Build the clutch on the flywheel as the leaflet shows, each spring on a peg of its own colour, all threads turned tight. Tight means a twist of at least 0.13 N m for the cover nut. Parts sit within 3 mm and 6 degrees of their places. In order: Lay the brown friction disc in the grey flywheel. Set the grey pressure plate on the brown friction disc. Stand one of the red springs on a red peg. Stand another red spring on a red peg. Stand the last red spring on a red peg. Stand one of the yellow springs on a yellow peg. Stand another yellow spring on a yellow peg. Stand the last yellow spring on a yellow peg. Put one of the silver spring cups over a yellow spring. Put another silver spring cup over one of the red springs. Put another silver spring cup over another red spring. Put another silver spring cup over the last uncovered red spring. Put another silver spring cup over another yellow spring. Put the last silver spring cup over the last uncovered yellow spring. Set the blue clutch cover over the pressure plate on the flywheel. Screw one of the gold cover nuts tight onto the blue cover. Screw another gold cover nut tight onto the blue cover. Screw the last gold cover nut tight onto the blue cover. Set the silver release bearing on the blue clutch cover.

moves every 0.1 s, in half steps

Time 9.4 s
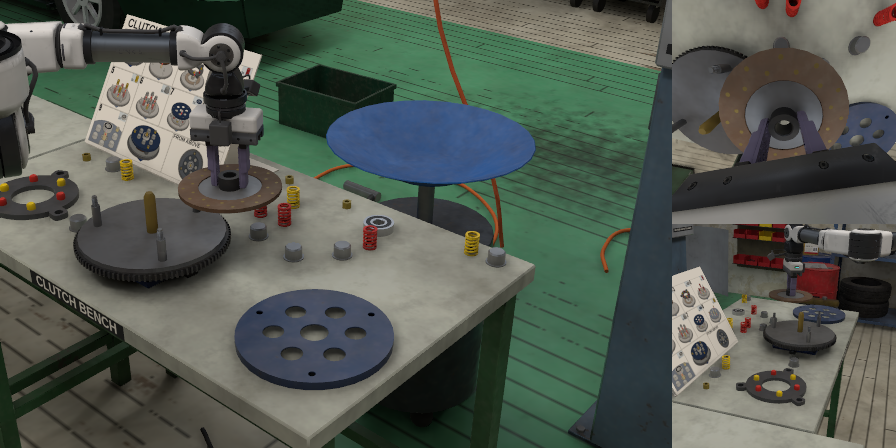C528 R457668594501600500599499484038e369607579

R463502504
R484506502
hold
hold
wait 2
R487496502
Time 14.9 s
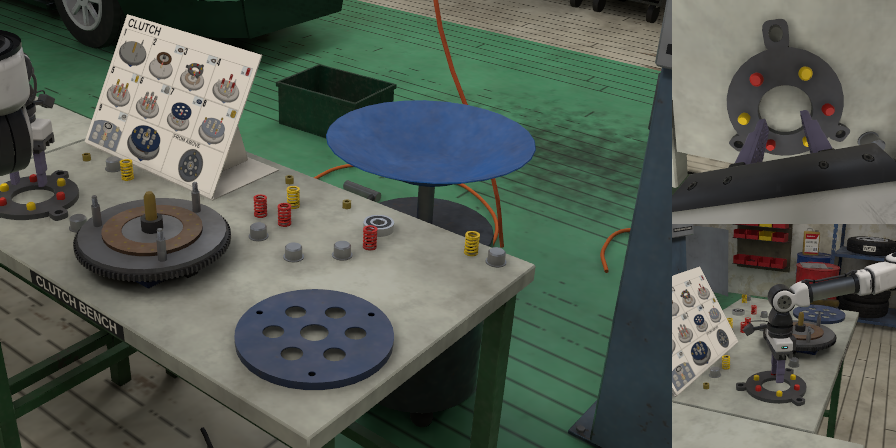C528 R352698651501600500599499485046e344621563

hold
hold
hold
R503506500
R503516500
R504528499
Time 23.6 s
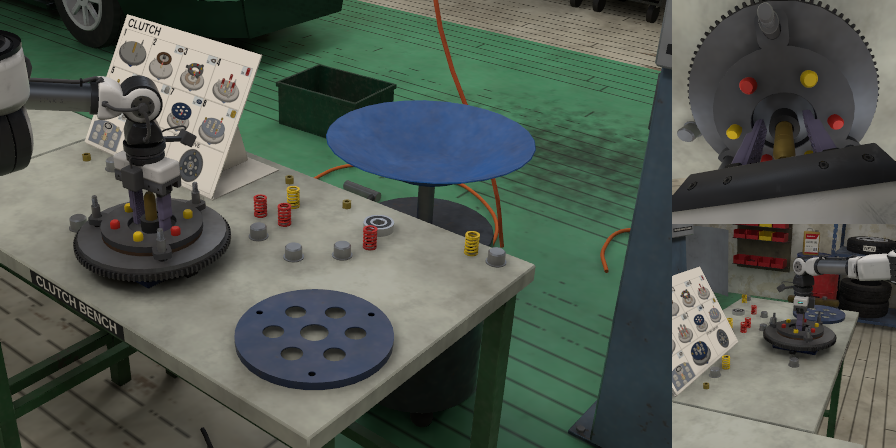C528 R423691599500600500583500445051e342618563

R500440500
R503418500e498454504
R516412501
R534422503
R567456504
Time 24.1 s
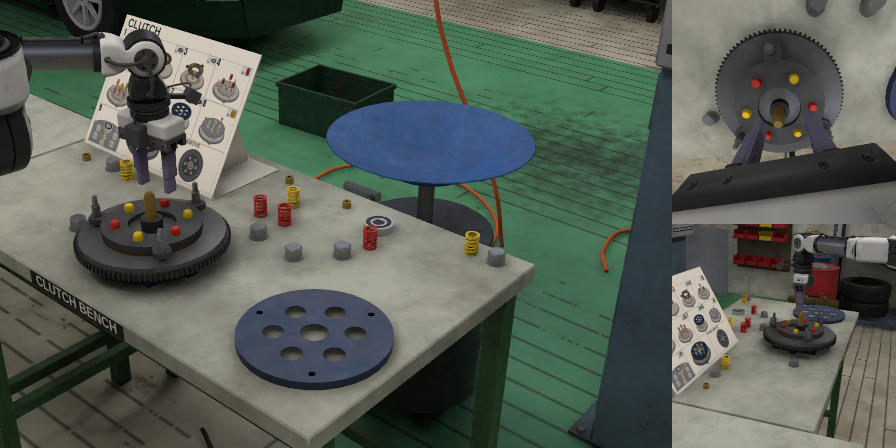C528 R428671599501600500583500445051e343608565

R593490508e578496552
R607510510e592504555
R607512510e599504550
R607512510
R606512508
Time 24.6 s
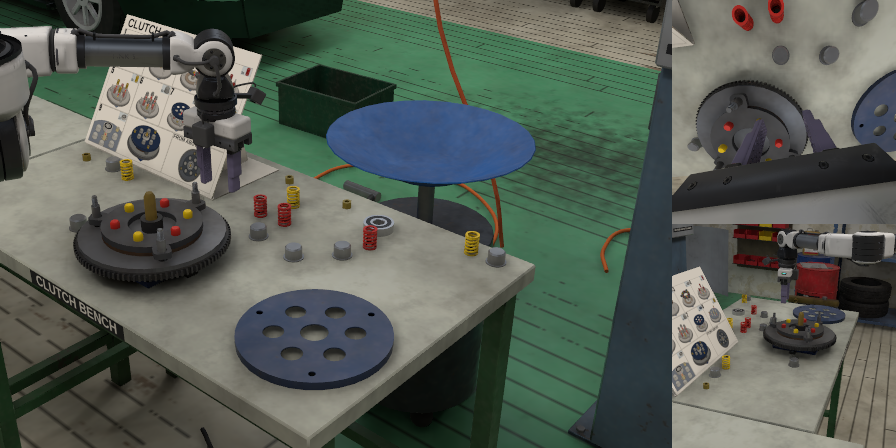C528 R456673602500600500583500445051e367609578

R603512508
R593512508e590506520
R571508507e570502512
R544506503e543502506
R518504502e520502503
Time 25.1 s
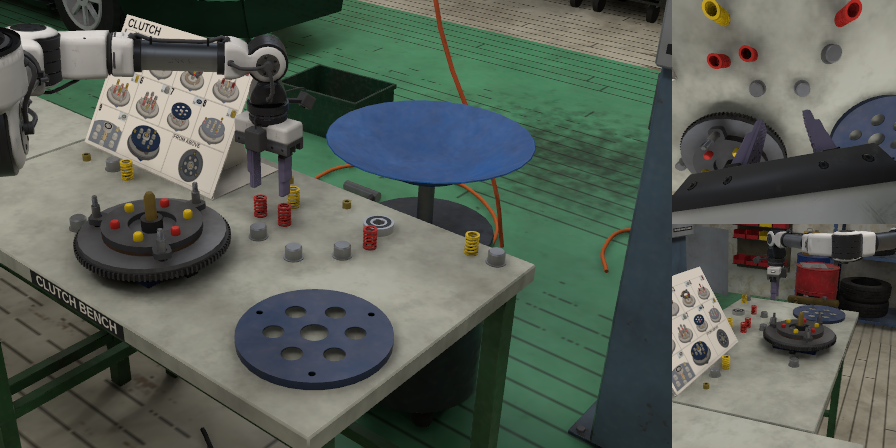C528 R475675604500600500583499445051e387611583

R506500501
hold
hold
hold
hold
B499502500
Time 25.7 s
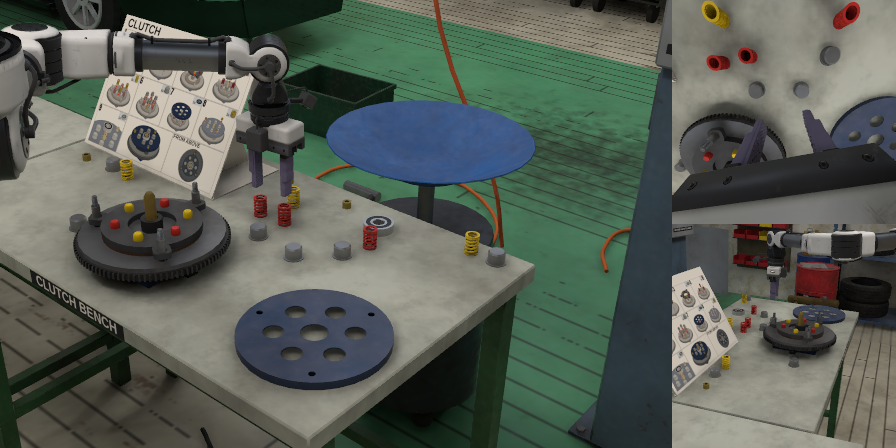C528 R475675604501600500583499445051e387611583

B499508500
B499517500
R500500503 B498526500
B498532500
B498536499
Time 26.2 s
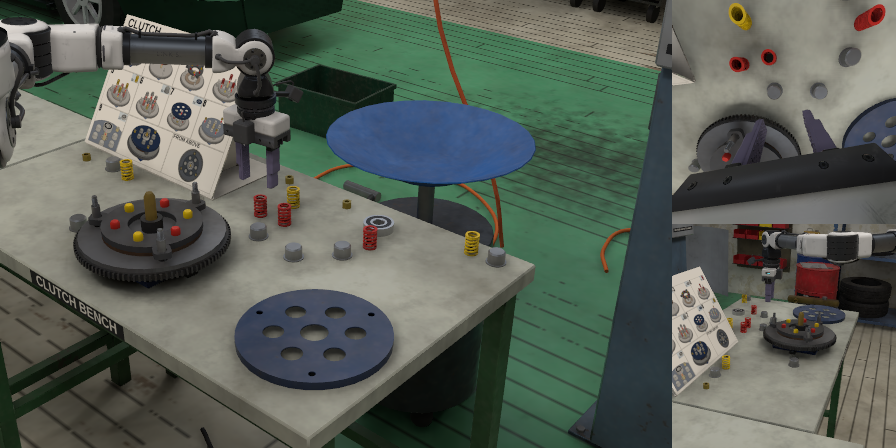C528 R468675613501600500583499445051e381611591

B498537499
B497536500
B497533500
B498527500
B499519500
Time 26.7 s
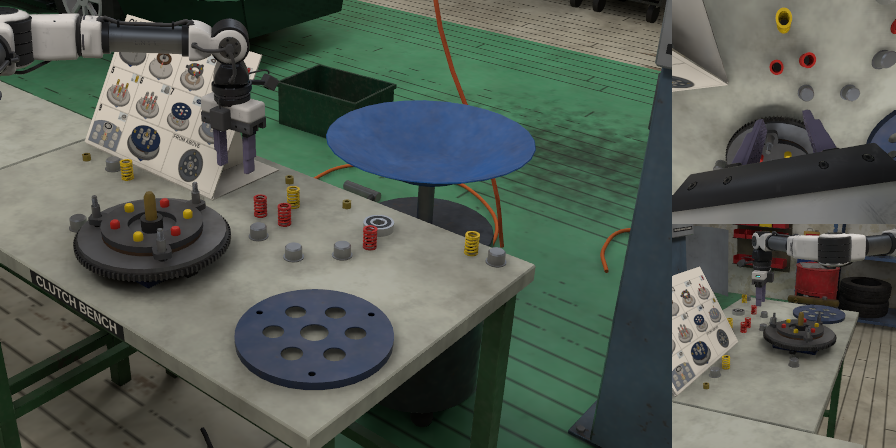C528 R457675626501600500583499445051e370611605

B500510500
hold
hold
hold
hold
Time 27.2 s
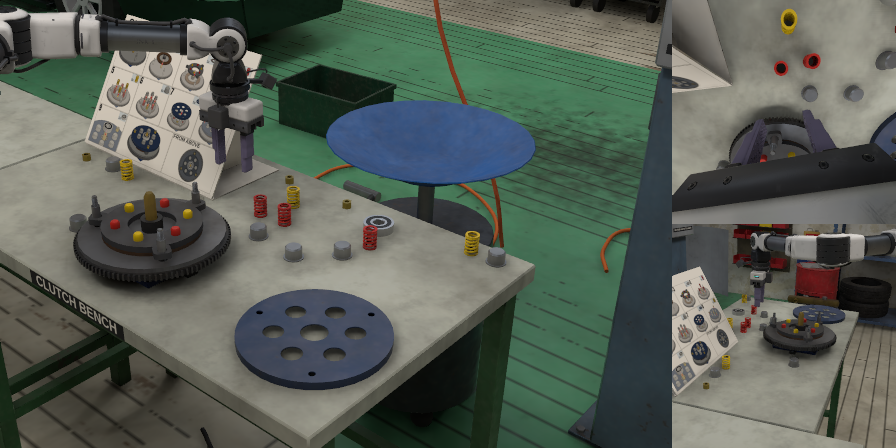C528 R456675627501600500583499445051e369611607

R498500501
hold
hold
hold
R508504501500496500492
R520510501500490500500
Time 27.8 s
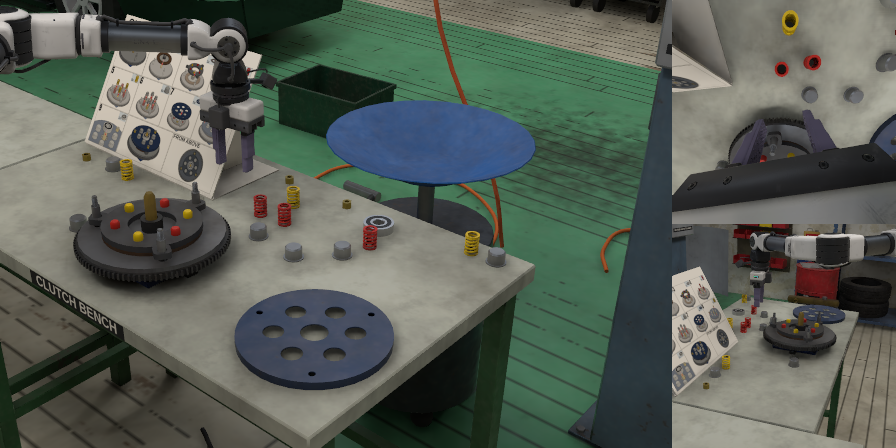C528 R457676628501600500584499446051e369611607

R536518502500482500500
R545522505500474500500
R551524506500468500500
R552524505500464500500
R551526503500464500500e552510498
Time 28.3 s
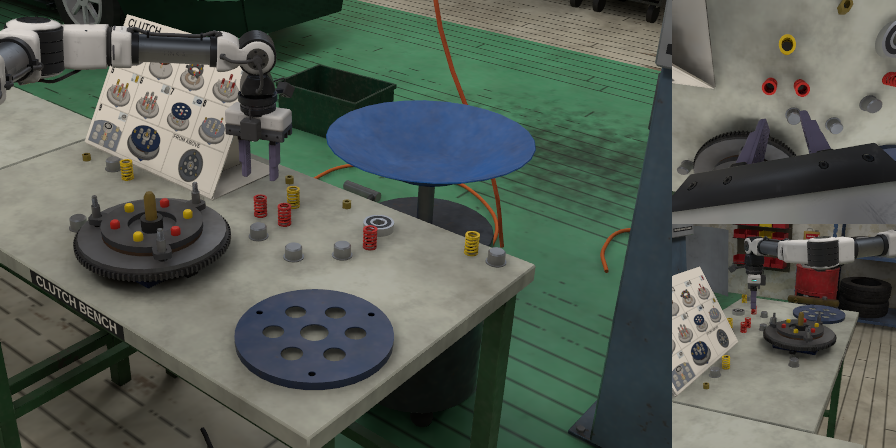C528 R470682629501600500596499471043e381615607

R549530504500464500500
R545538505500468500500
R537544503500472500500
R521540502502482499500
R507530500
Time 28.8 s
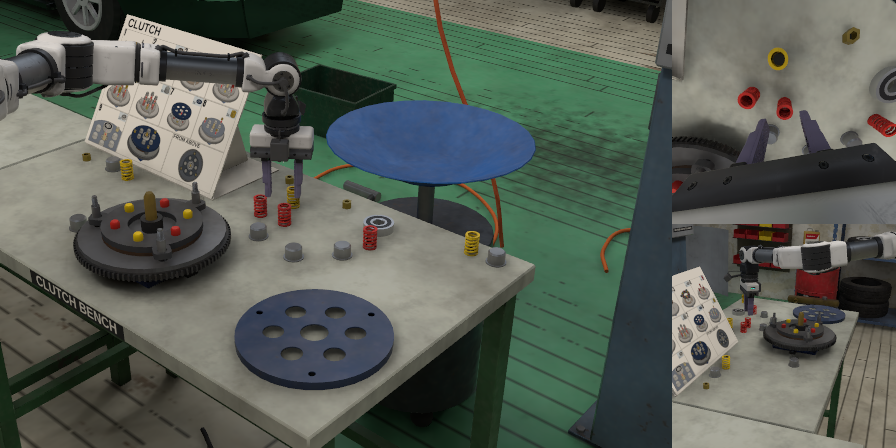C528 R479692630501600500600499494043e393620605

R500518500
hold
hold
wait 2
R501508502
R501518502
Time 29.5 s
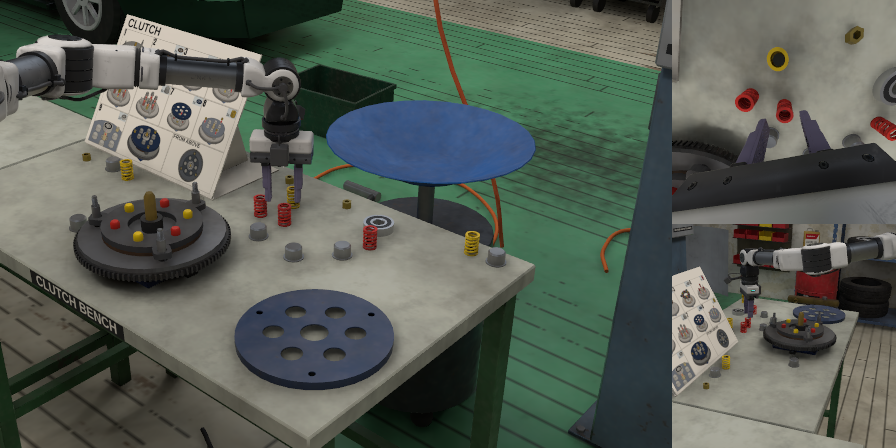C528 R479694630501600500600499494043e393622605

R503534500e509512496
R503542500e511516495
R501538502e512514496
R501526502e508514497
R500512500500502500500e504504499
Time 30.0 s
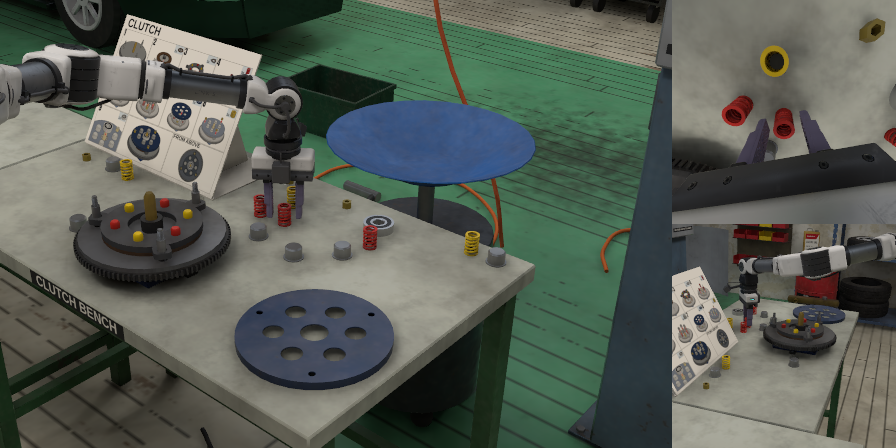C528 R479703630501600500600499494043e395625604

Re503500500
R500500500500500500500
R500498500500500500472
hold
hold
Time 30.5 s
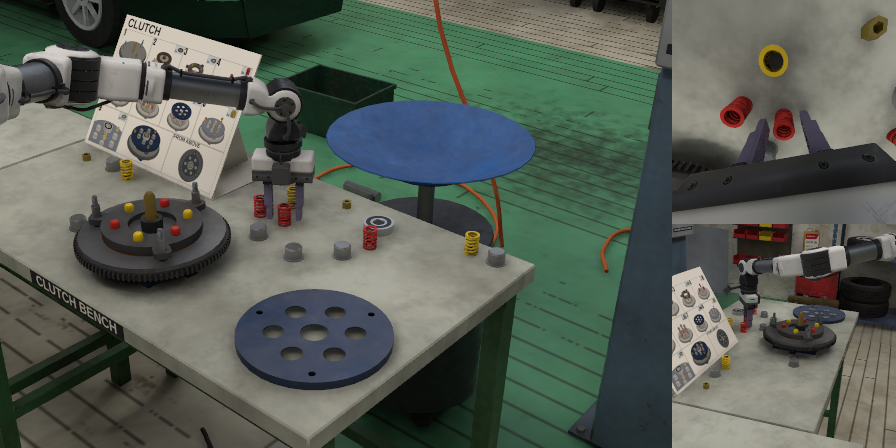C528 R479703630501600500600499493037e395625604

hold
hold
hold
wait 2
R500486500
R500466500
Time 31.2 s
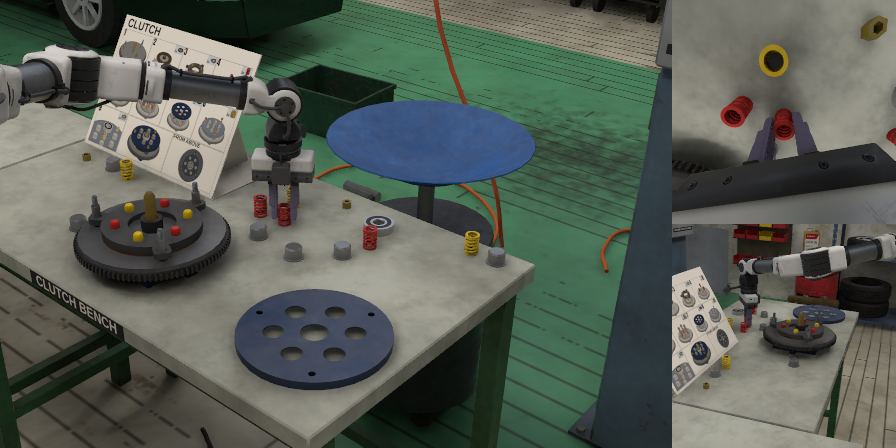C528 R479702630501600500600499493025e395625604

R500434500
R497412500
R479402491e468448513
R456408479
R433424467
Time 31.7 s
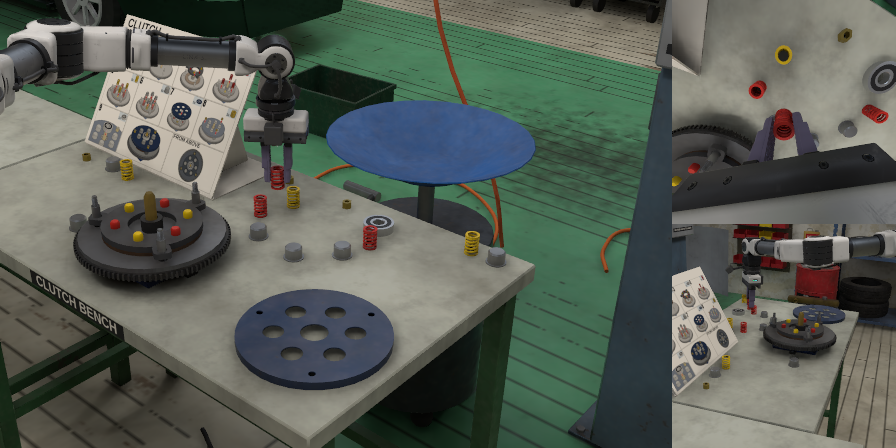C528 R475680628501600500600499493025e387614607

R417444458
R406460454e401478499
R401470450e397480492
R400478448e402486486
R400484448e399494478
